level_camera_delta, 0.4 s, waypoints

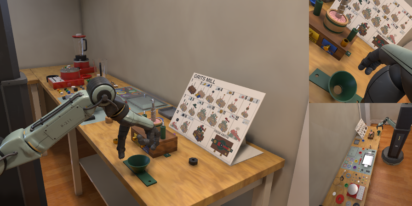R -60 437 781, -1 100 0, 83 0 55, 97, tips 19 -2 149, 31 114 150, 8 114 149, -13 49 79. Base. Camera 1327, 0 33 94, 100 0 0

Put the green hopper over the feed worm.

R504561525499500500501t500500500i500501500m500500500r499500500
